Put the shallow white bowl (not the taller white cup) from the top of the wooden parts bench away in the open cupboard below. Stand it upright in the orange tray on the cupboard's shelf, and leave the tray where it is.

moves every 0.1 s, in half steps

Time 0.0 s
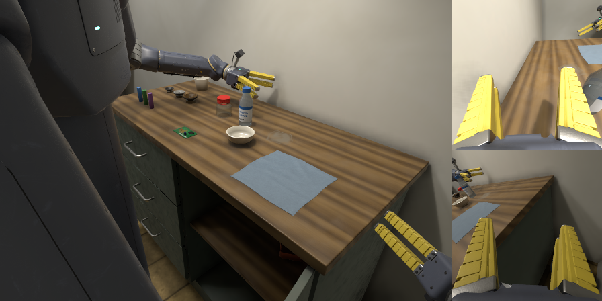C531 R591603339518526595588539473110e500574253 L540584503583518448447503415110e413551501

hold
L489494504
L470486510
L446474509
L426460505498500501500
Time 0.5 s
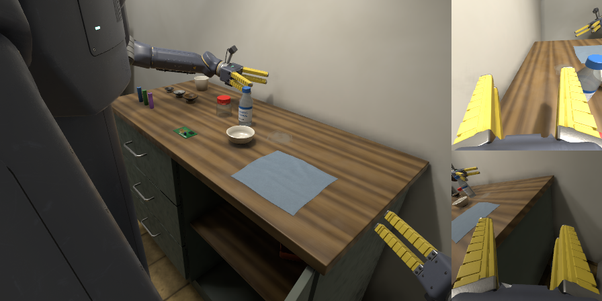C531 R591604339518526595588539473110e500574253 L533580505583519448447503415110e407548501

L418452493497498499500
L420448474
L430450454
L440454438500500500500
L452460423499498498500
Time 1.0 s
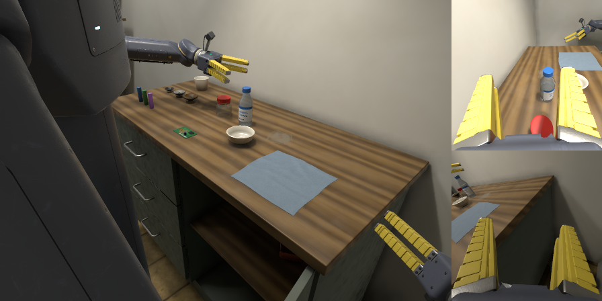C531 R591603339518526595588539473110e500574253 L512566494584519450449503414110e384540495

L461464414499498498500
L470472409500498500500
L477478404e456480476
L482484401500498500500
L487494401501498502500
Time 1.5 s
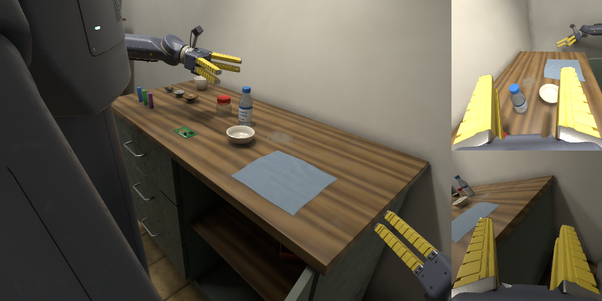C531 R591604339518526595588539473110e500574253 L505560471586519452451503413110e370535487

L489506403499498504500
L493520403500496506500
L497536415501494508500
L498550431501494510500
L500562454502494514500
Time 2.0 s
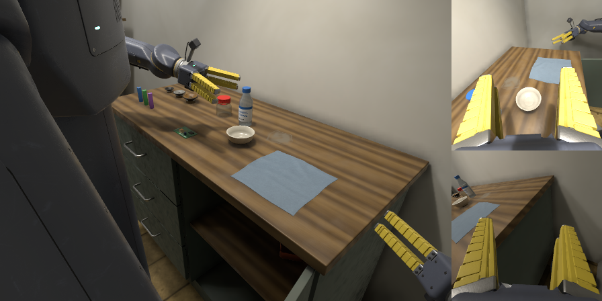C531 R591603339518526595588539473110e501574253 L504569445587526458456500410110e372528494

L502572474503492516500e593450590
L503574495506490517500e592464575
L500570513510490518500
L500558519509494516500
L500540519506496511500
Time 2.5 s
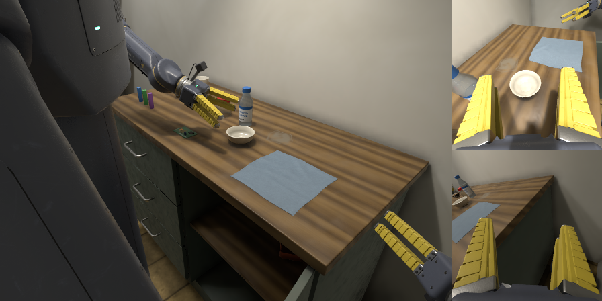C531 R591604339518526595588539473110e501574253 L504586446585540466463500407110e393520510

L500522513502496508500
hold
hold
hold
L510510497
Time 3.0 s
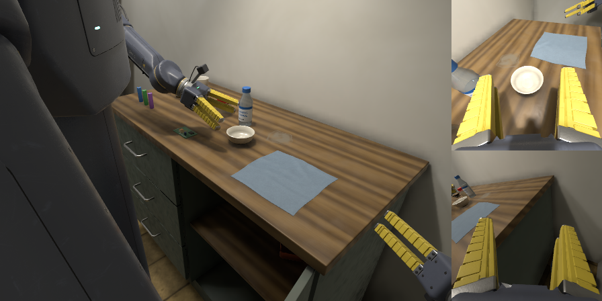C531 R591603339518526595588539473110e501574253 L504588447585542468465500406110e396519512

L521522493
L531530492
L535534491
L531532492
L523526493
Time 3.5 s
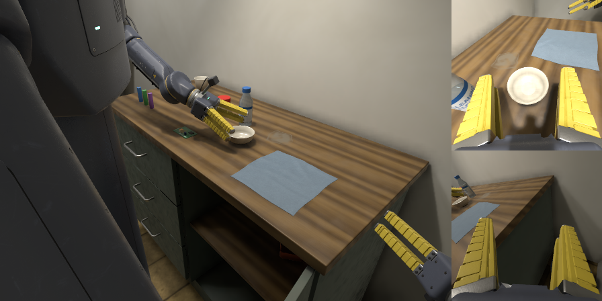C531 R591604339518526595588539473110e500574253 L512597444585542468465500406110e403529511

L513516496
L506508498
hold
hold
L500500500500500500460
L500500500500500500460
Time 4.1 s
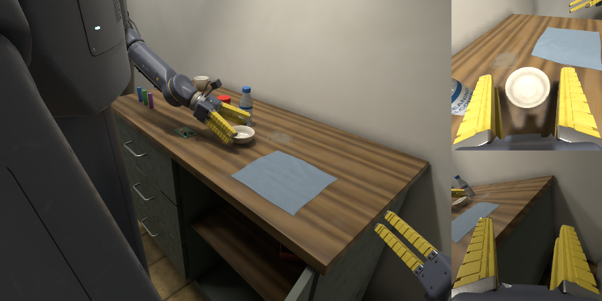C531 R591603339518526595588539473110e501574253 L514598444585542468465500407110e404532510

L500500500500500500460
L500500500500500500460
L500500500500500500465
hold
hold
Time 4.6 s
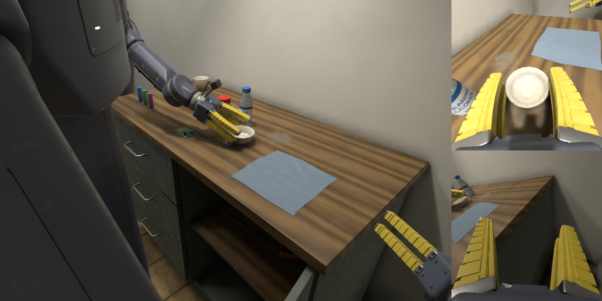C531 R591603339518526595588539473110e500574253 L513598444585542468465499407083e404532510

hold
L500498500
L500486500
L496472501
L489454506
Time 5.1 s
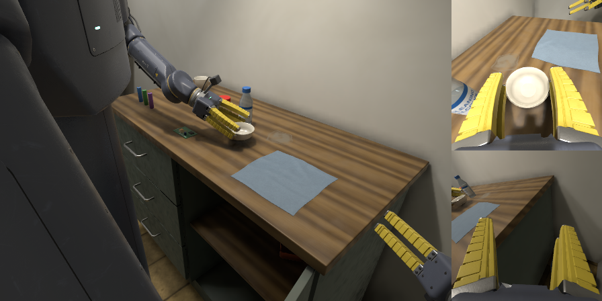C531 R591604339518526595588539473110e500574253 L513595444585543468465500406082e405529512

L483446506
L489464504
L496488501
hold
hold
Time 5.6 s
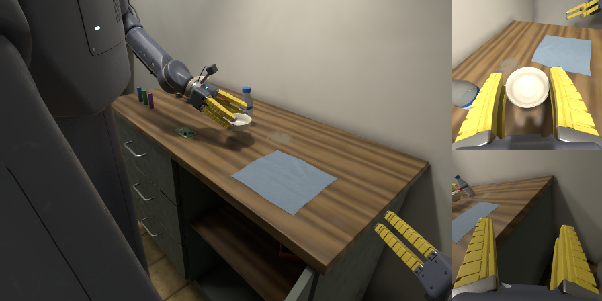C531 R591603339518526595588539473110e500574253 L511588445585542468465500407082e405521515

L486498483502502499500
L467498464500504500500
L446500444500508500500
L431500432500510500500
L426500428500512500500
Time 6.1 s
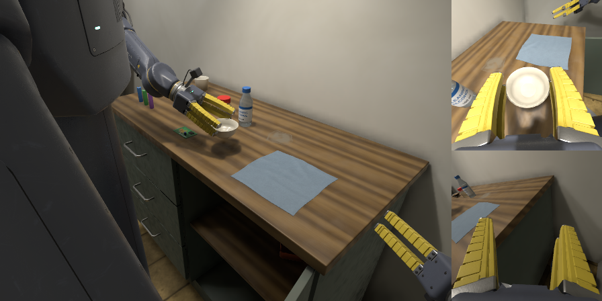C531 R591603339518526595588539473110e501574253 L498588432583543463459500409082e400523512

L423500426498514501500
L422502429498518501500
L420502429500518500500
L417504435500520500500
L416506435498522501500
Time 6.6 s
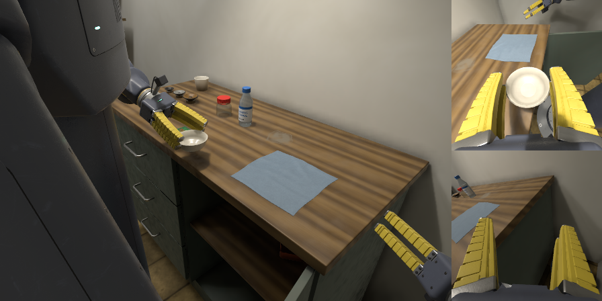C531 R591603339518526595588539473110e500574253 L476588413576542451445500416082e388524506

L416512443498524501500e486492496
L415518452500524500500e520490515
L424524466500524500500e543490528
L434526479498524501500e542492526
L436538492499526503500e542492524
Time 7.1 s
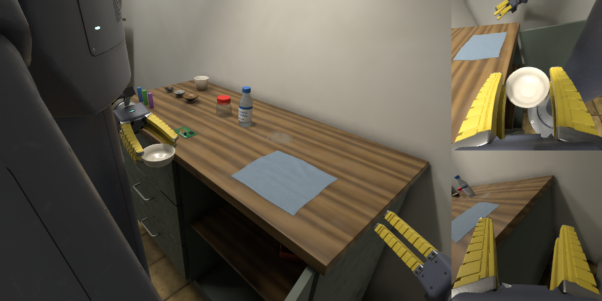C531 R591604339518526595588539473110e500574253 L455594403564542435429500430082e391523509

L435554500501528502500
L445572505500530500500
L462588506500528500500
L489596493501518502500
L514598479503510501500
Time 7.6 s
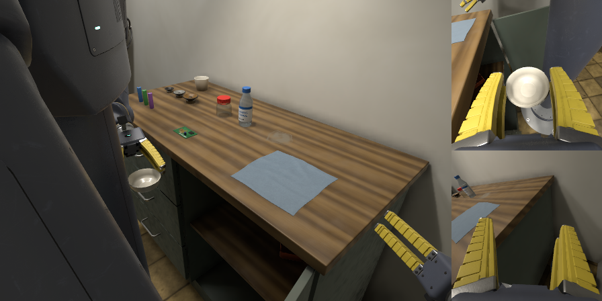C531 R591604339518526595588539473110e500574253 L445613402550541424416500445082e403531510

L535592465503500501500
L548584461503494501500
L556576458503488501500
L564570458501484502500
L568566457501480502500
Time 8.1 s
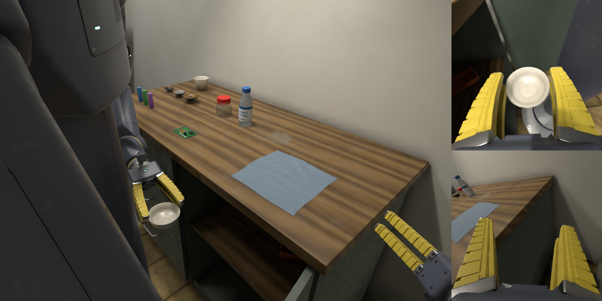C531 R591603339518526595588539473110e501574253 L460637390556541428421500439082e403554495

L571564460503478501500
L574562463503476501500
L577560466503474501500
L581556471503472501500
L585554478500470500500
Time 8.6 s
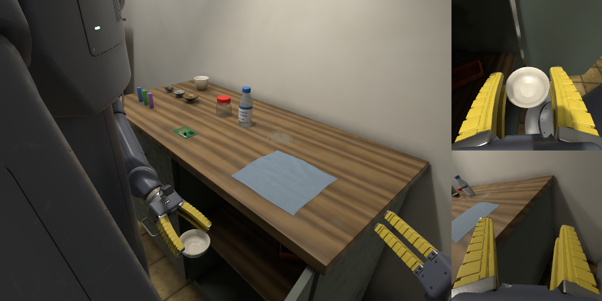C531 R591603339518526595588539473110e500574253 L482654381571542443438500422082e398573470

L590552487500466500500
L592546497501464502500e488550382
L590540512503464501500e492540385
L591534527503464501500
L589526540501462502500
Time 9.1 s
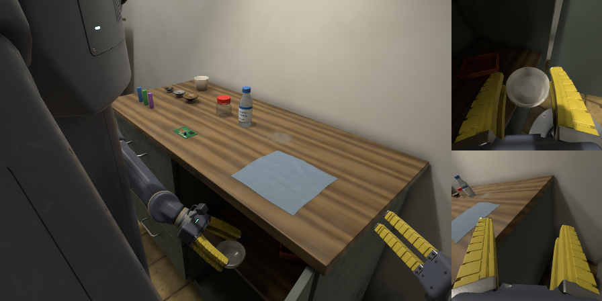C531 R591603339518526595588539473110e500574253 L507665383585542469466500406082e400586442

L586520552501462502500
L583516561502464499500
L581514566502464499500
L568510560500468500500
L552506550501474502500
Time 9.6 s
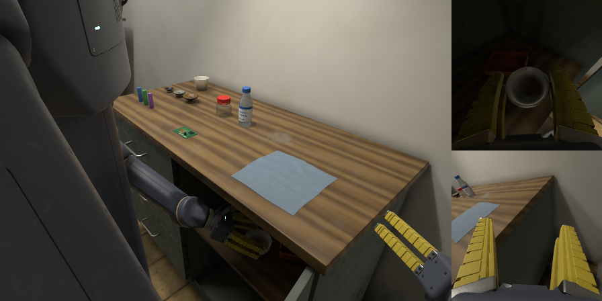C531 R591603339518526595588539473110e500574253 L528669399591542497497499400082e408592423

L538504540500482500500
L523504526500488500500
L513502515
hold
hold
hold
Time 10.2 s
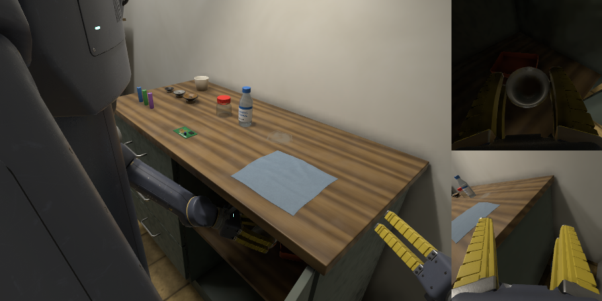C531 R591603339518526595588539473110e501574253 L533670404591542504505499400082e412594418

L511502503500492500500
L527506504501486502500
L542508505501480502500
L553510508501476502500
L560512510500478500500
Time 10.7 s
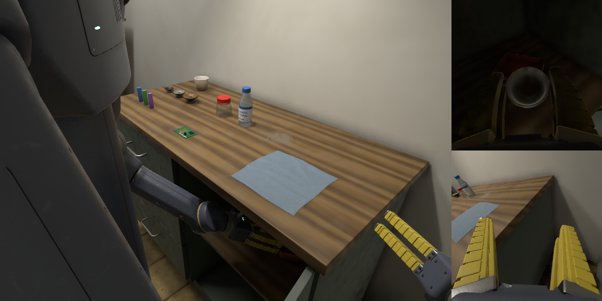C531 R591603339518526595588539473110e501574253 L541672405589543516518500402082e420595407

L561512512500482500500
L553510514500488500500
L544508511500492500500
L532508508
L523506505500498500500
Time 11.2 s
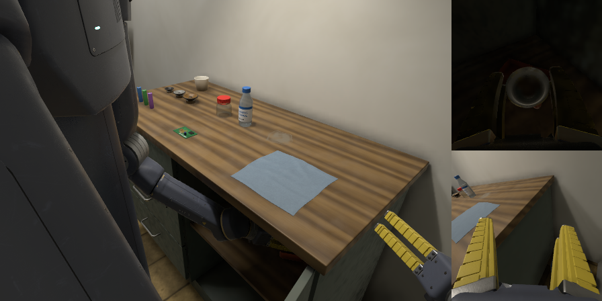C531 R591604339518526595588539473110e500574253 L553674408587542526528500404082e436596404

L511504503
hold
hold
hold
L507504502500498500500
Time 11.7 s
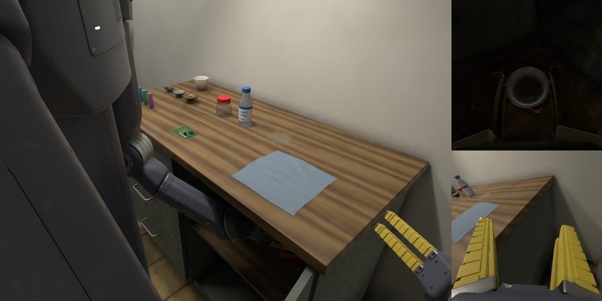C531 R591603339518526595588539473110e501574253 L556675409587542526529500404082e438596404

L515508506500496500500
L517516507501494502500
L516522505501494502500
L511524503500496500500
L508520504500496500500
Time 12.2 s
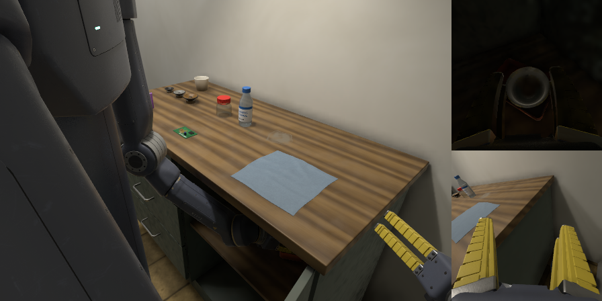C531 R591604339518526595588539473110e500574253 L560680410586542530533500406082e447596405

L503516503
L502512499500498500500
L500510500
hold
L500502500
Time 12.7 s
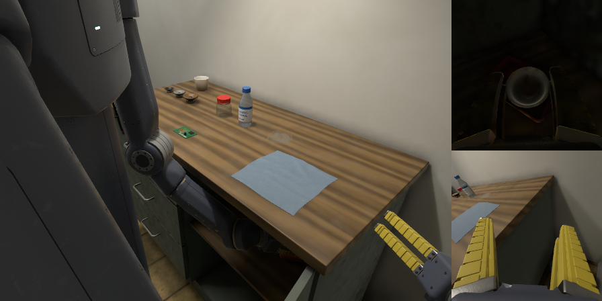C531 R591604339518526595588539473110e501574253 L560682410585542531535500406082e451596405

hold
hold
hold
L500500500500500500515
hold
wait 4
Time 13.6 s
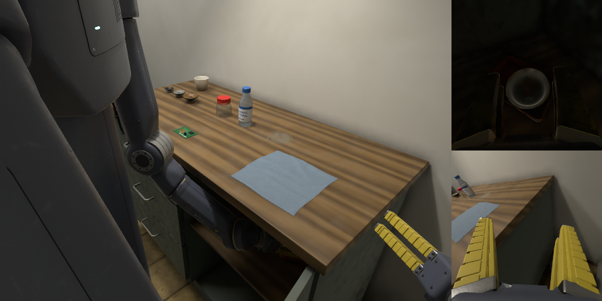C531 R591603339518526595588539473110e501574253 L560683410585542531535500406098e451596405

hold
hold
L500498500
L500490500
L496478499500502500512
L491464497500504500500e446502484
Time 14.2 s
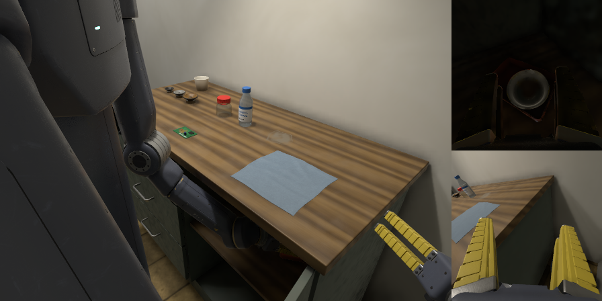C531 R591604339518526595588539473110e500574253 L560680410585542531534500406098e448596405

L472456490500508500500
L446456482500512500500
L425466476500516500500
L415478471500520500500
L414486469500526500500
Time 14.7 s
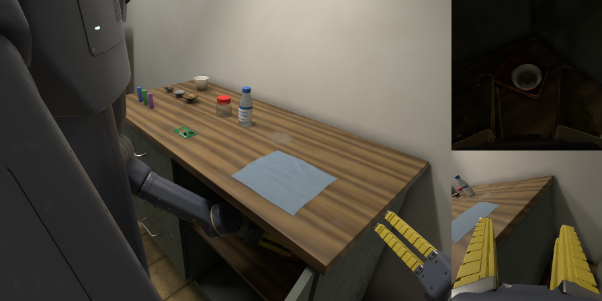C531 R591603339518526595588539473110e501574253 L545671405588544520522500402110e423595402

L418488468499530498500
L425490464501532497500
L428492460501534497500
L429492456499534498500
L426492455497534499500
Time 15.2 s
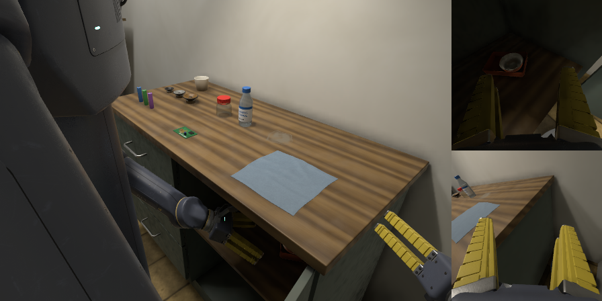C531 R591603339518526595588539473110e501574253 L524668395590543494493501400110e405591421

L433492455497532499500
L443494460499528498500
L456496468500520500500
L467498477500514500500
L479498486500510500500
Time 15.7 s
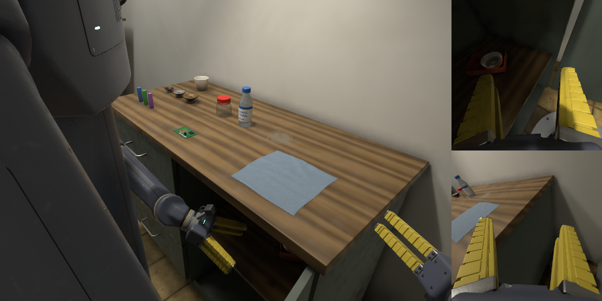C531 R591603339518526595588539473110e501574253 L510666385587542475472500404110e400588436

hold
hold
hold
hold
hold
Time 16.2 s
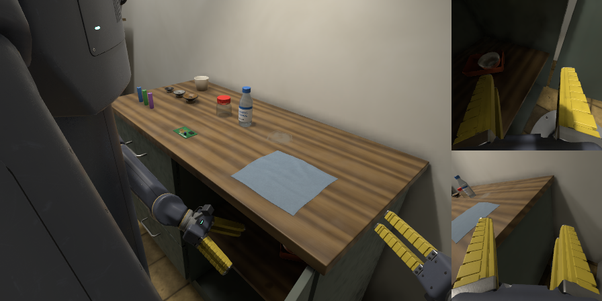C531 R591603339518526595588539473110e501574253 L509666384586542473470500405110e400588438

hold
hold
hold
hold
hold
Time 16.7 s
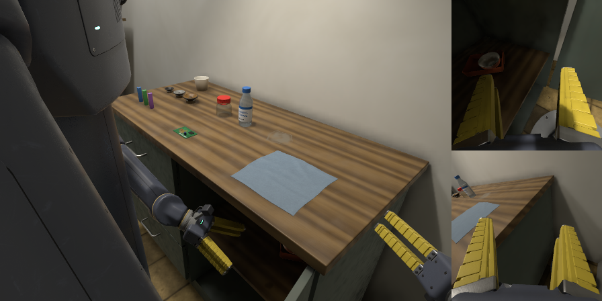C531 R591603339518526595588539473110e501574253 L509666384586542473470500405110e400588438

done
